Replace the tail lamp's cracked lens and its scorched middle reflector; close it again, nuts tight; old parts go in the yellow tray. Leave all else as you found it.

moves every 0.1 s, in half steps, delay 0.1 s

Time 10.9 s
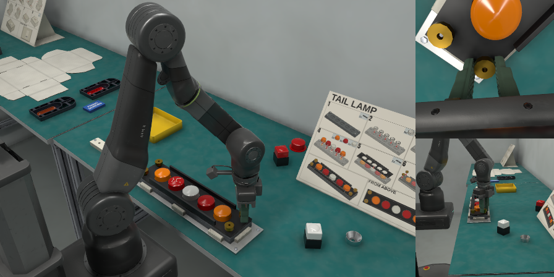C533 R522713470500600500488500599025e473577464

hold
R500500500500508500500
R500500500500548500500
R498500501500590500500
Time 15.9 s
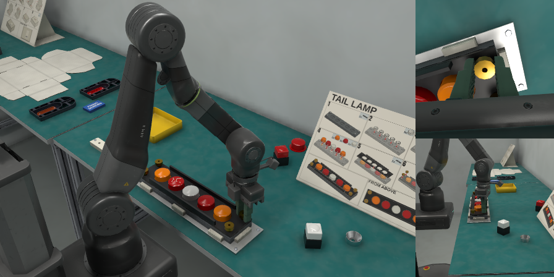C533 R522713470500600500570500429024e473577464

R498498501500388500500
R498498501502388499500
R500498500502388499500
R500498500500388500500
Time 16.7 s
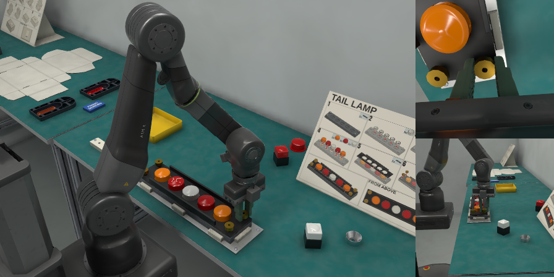C533 R522713470500600500564500577024e473577464

R500498500500388500500
R500498500500388500500
R500498500502394499510
R499498498502434499509
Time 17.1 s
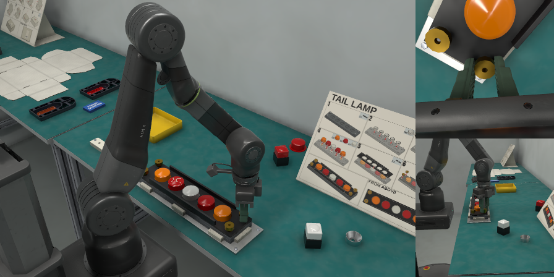C533 R522713470500600500497500600024e473577464

R499498498500476500500
hold
R498500501500508500500
R498500501500546500500
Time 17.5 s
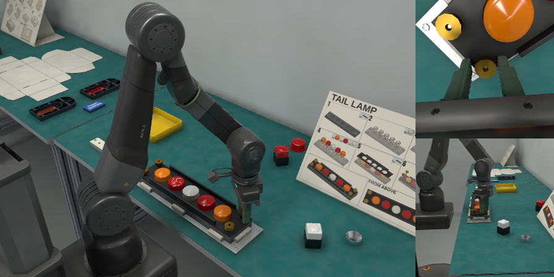C533 R522713470500600500478500598033e473577464

R498500501500588500500
R498500501500608500500
R498498501500612500500
R498498499500612500500
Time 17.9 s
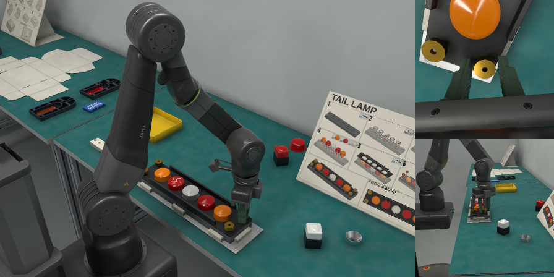C533 R522713470500600500540500592033e473577464

R498500499500612500500
R498500501500614500500
R498498501500614500500
R500498500500612500500
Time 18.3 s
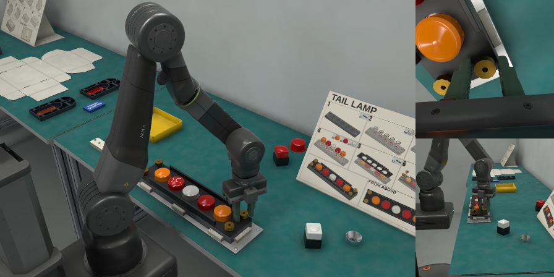C533 R522713470500600500595500531033e473576464

R500500500500612500500
R498500501500612500500
R498498499500612500500
R498498501501612502500
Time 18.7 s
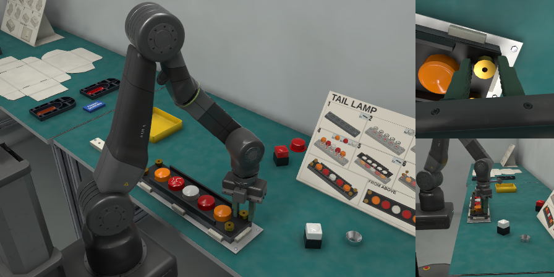C533 R522713470500600500587500451033e472576464

R500500500501612502500
R500500500500612500500
R498498499500612500500
R498498499500612500500
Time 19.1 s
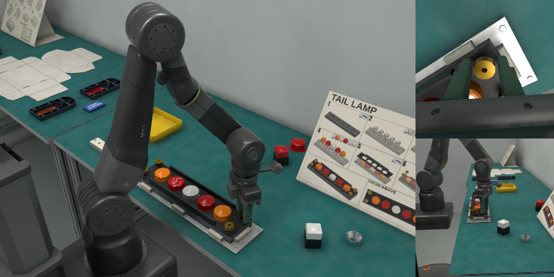C533 R522713470500600500522500403033e473577464

R498500501500614500500
R498500501500614500500
R498500501500612500500
R500498500500612500500
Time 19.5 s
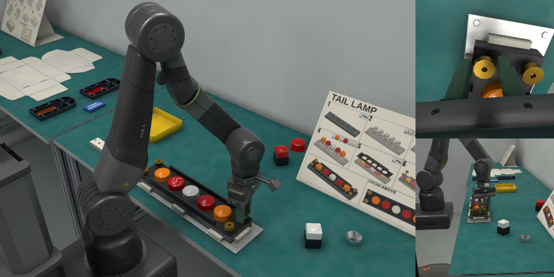C533 R522713470500600500442500418033e473576464

R500498500500612500500
R498500499500612500500
R498500499500604500500
R498500501500566500500
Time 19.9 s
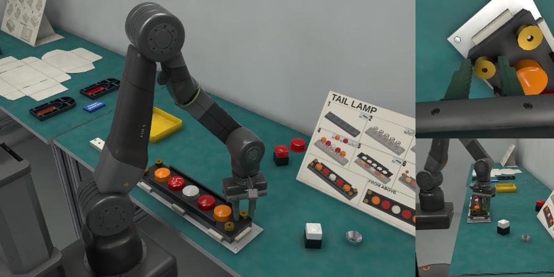C533 R522713470500600500401500487033e473577464

R498498501500524500500
hold
R500498500502500499468
R500500500
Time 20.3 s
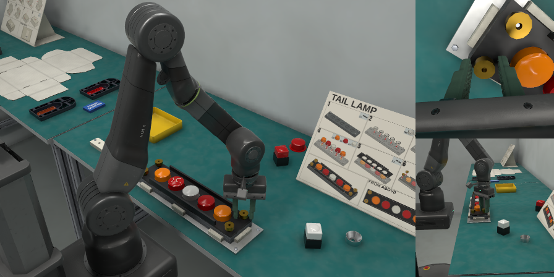C533 R522713470500600500400500507033e473576464

hold
hold
hold
hold
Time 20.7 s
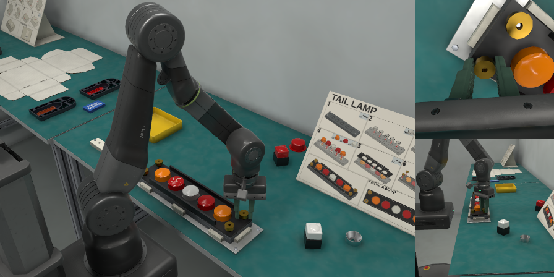C533 R522713470500600501400500507025e473577464

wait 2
R498498501499454498500
R498498501499408498500
R498498501499390498500
R498498501499388498500
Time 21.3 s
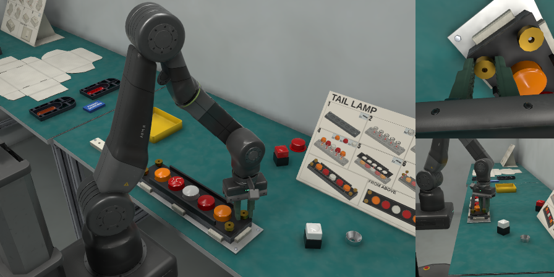C533 R522713470500600500407500464025e473576464

R498498501499386498500
R498498501500386500500
R498498499500388500500
R498498499500388500500
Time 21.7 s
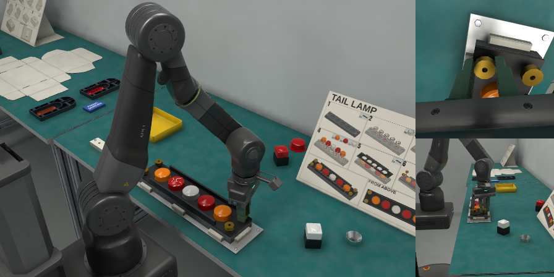C533 R522713470500600500464500407025e473577464

R498498499500388500500
R498498501500388500500
R498498501500388500500
R498498501502388499500
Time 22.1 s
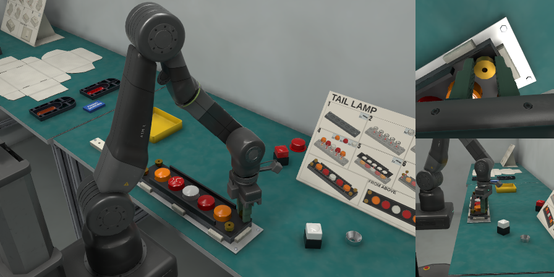C533 R522713470500600500545500411025e473577464

R498498499502388499500
R498498499500386500500
R498498499500386500500
R498498501500388500500
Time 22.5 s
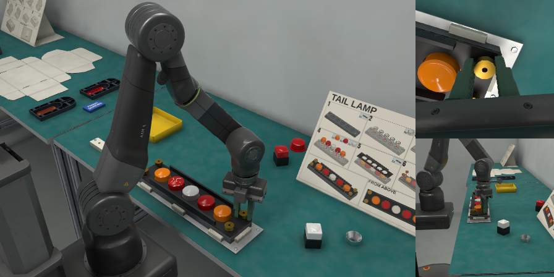C533 R522713470500600500599500484025e472576464

R498498501500388500500
R498498501500388500500
R499498498500388500500
R500498500502388499500
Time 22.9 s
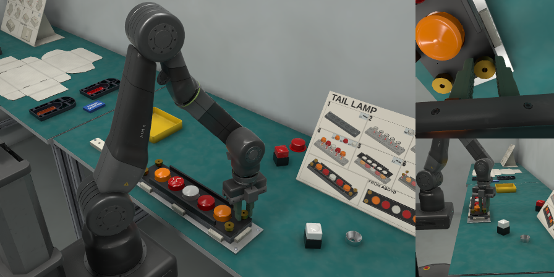C533 R522713470500600500585500553025e472576464

R500498500500388500500
R500498500499386498500
R500498500501386498500
R498498501500396500510
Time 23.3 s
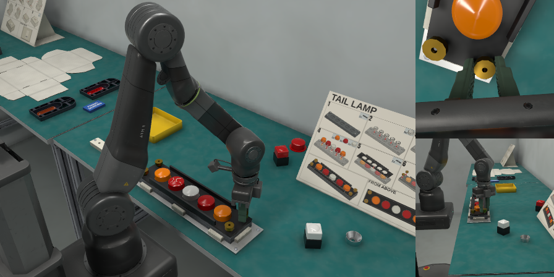C533 R522713470500600500517500599025e473576464

R498498501500434500507
hold
R500498500502496499500
hold
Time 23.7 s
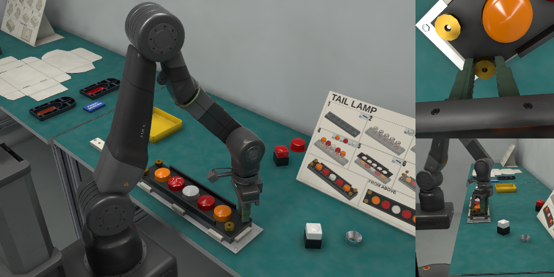C533 R522713470500600500477500597032e472576464

R498500499
R498500499500508500500
R498500501500546500500
R498498501500588500500
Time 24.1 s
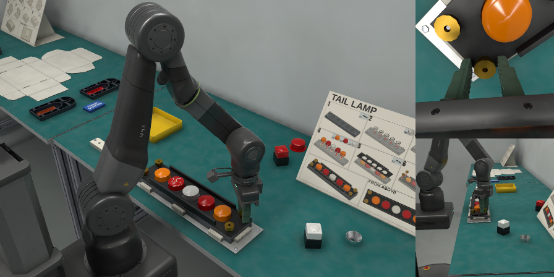C533 R522713470500600500483500599032e472576464

R498498501500608500500
R499500498500612500500
R499500498500614500500
R498500501498614501500
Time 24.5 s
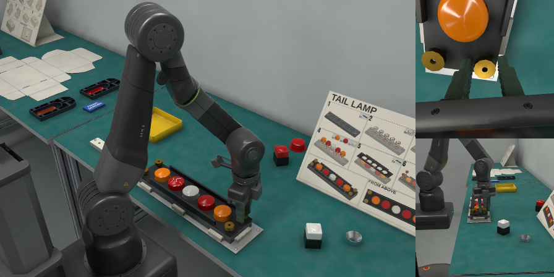C533 R522713470500600500558500581032e472576464

R498498501500612500500
R498498501500612500500
R498498499500612500500
R500500500500612500500
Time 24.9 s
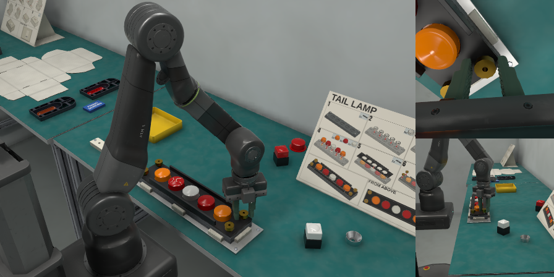C533 R522713470500600500599500511032e472576464

R500500500500612500500
R498500501501612502500
R498498501501612502500
R498498501500614500500
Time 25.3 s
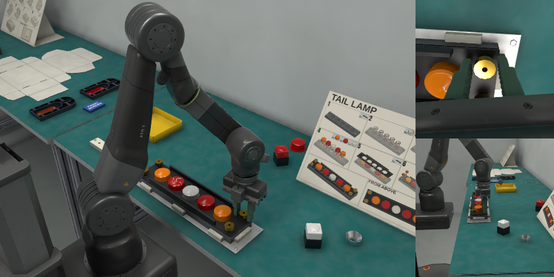C533 R522713470500600500575500434032e472576464

R498500501500614500500
R498500499500612500500
R499500498500612500500
R500498500500612500500
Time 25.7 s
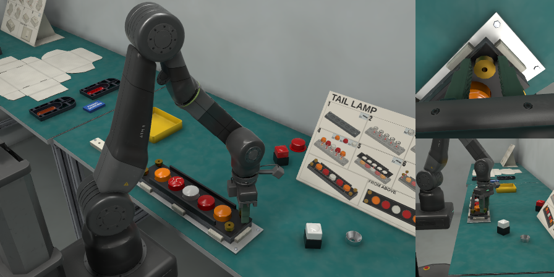C533 R522713470500600500501500400032e472576464

R498498501500612500500
R498500501500612500500
R498500501500612500500
R500498500500612500500
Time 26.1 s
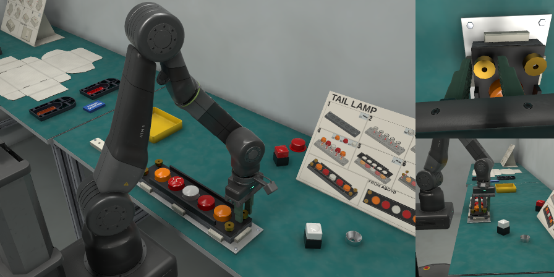C533 R522713470500600500427500432032e472576464

R498498501500612500500
R498500499500614500500
R498500499500614500500
R500500500500604500500
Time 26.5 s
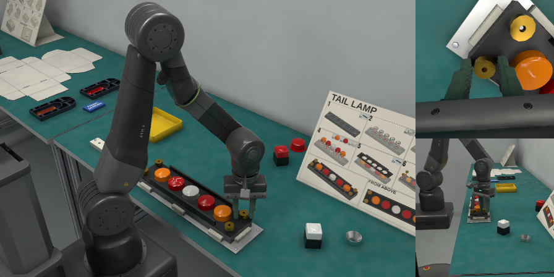C533 R522713470500600500400500509032e472576464

R500498500500566500500
hold
hold
R498500501500500500468
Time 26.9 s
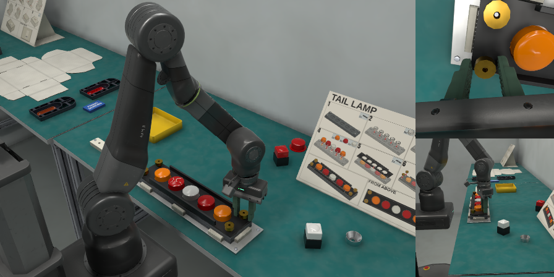C533 R522713470500600500412500547032e473576464

hold
hold
hold
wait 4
R498498501499454498500
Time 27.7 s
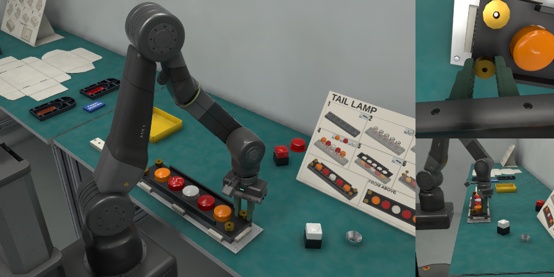C533 R522713470499600500412500547025e473576464

R498498501499406498500
R498498499500388500500
R498498499500388500500
R498498499500388500500
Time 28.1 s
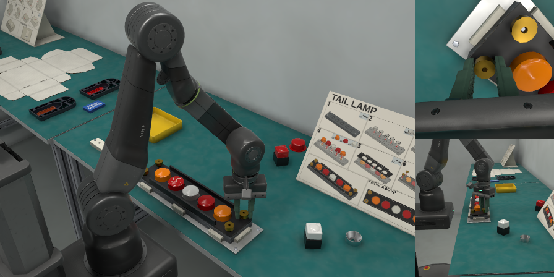C533 R522713470500600500401500484025e472576464

R498498501500388500500
R498498501500388500500
R498498501500388500500
R498498501500388500500
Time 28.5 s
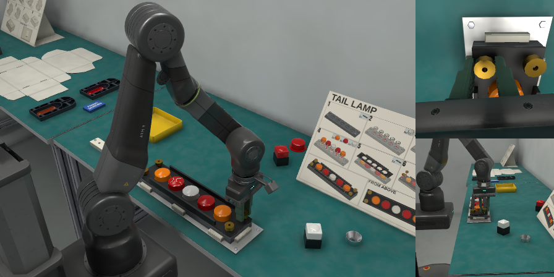C533 R522713470500600500445500416025e472576464

R498498501500386500500
R498498501502386499500
R498498501502388499500
R498498501500388500500
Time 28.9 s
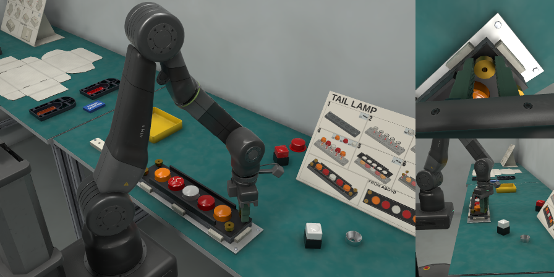C533 R522713470500600500525500403025e472576464

R498498501500388500500
R498498501500388500500
R498498501500388500500
R498498501502386499500
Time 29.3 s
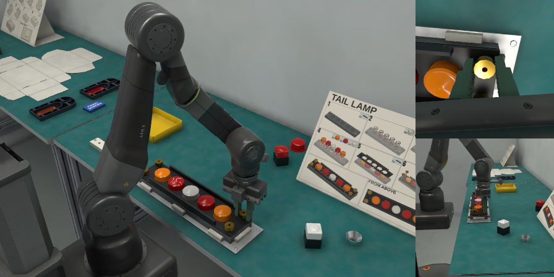C533 R522713470500600500589500454025e472576464

R498498501502386499500
R498498501500388500500
R498498501500388500500
R498498501500388500500
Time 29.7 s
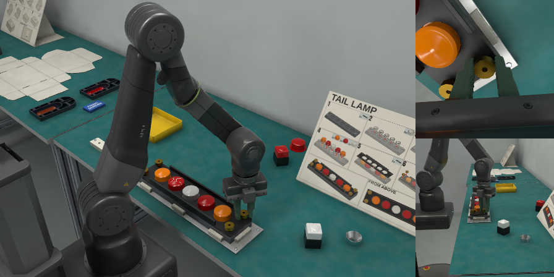C533 R522713470500600500594500535025e472576464

R498498501499388498500
R498498501502388499500
R498498501500386500500
R498498501500386500500
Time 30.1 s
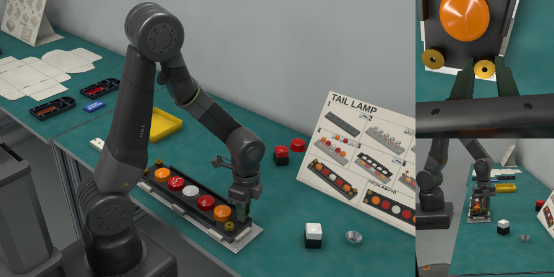C533 R522713470500600500537500593025e472576464

R498498501502396499510
R498498501502434499508
hold
R498498501500496500500
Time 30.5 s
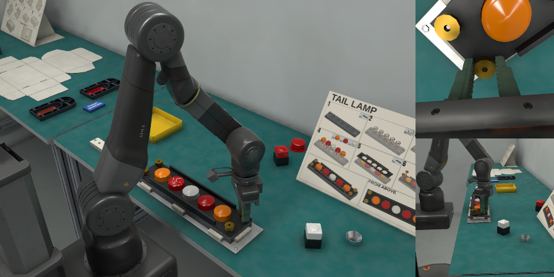C533 R522713470500600500478500597034e472576464

R498500499500508500500
R499500498500546500500
R500500500500588500500
R498498501500608500500
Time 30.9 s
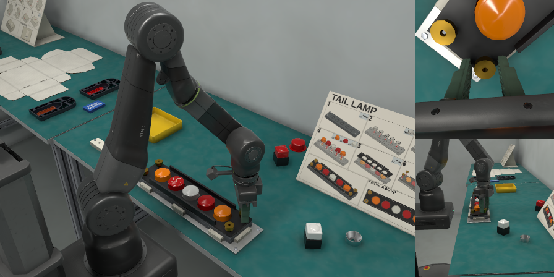C533 R522713470500600500500500600033e472576464

R498498501500612500500
R498500499500614500500
R500500500500614500500
R500500500500612500500
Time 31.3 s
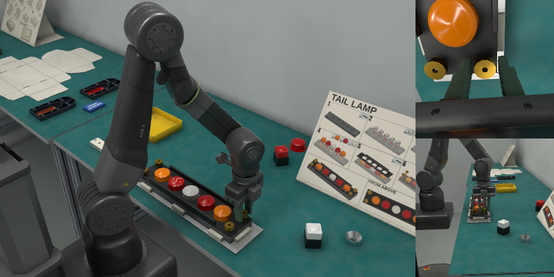C533 R522713470500600500581500559033e472576464

R498498501500612500500
R498498499500612500500
R498498499501612502500
R498500501501612502500
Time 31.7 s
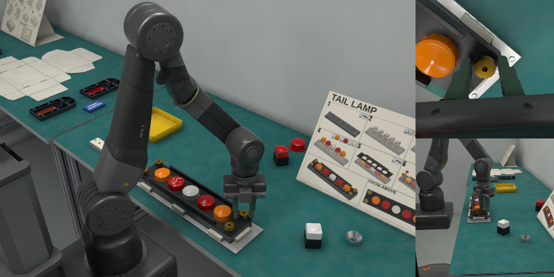C533 R522713470500600500600500490033e472576464

R500500500500612500500
R500500500500612500500
R498498501500614500500
R498498501500614500500
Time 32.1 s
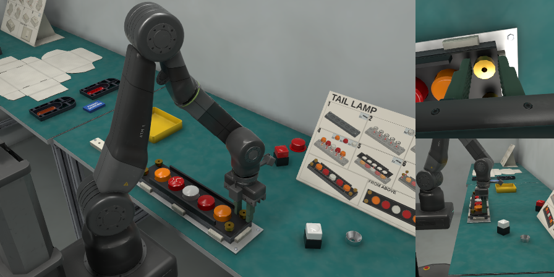C533 R522713470500600500560500420033e472576464

R498500501500612500500
R498500499500612500500
R498500499501612502500
R498498501500612500500
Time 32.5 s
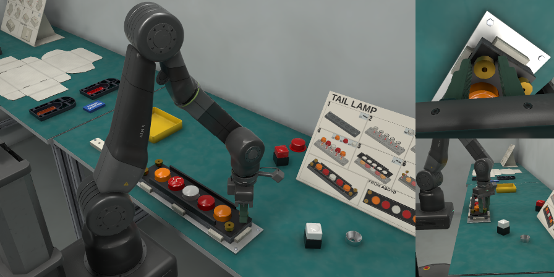C533 R522713470500600500470500405033e472576464

R500498500500612500500
R498498501500612500500
R500500500500612500500
R498500501500612500500
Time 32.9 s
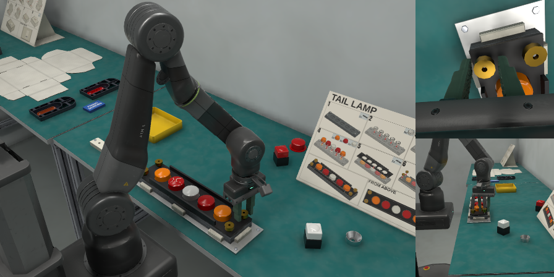C533 R522713470500600500414500449033e472576464

R498500501500614500500
R498498499500614500500
R500498500500604500500
R500500500500566500500
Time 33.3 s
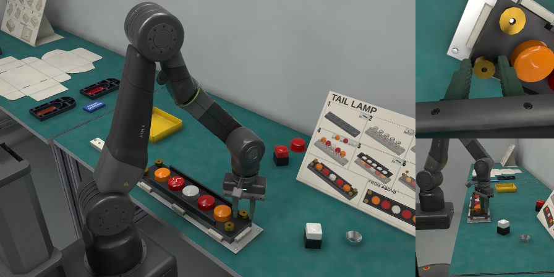C533 R522713470499600500404500529033e472576464

hold
hold
R498498499499500498468
hold
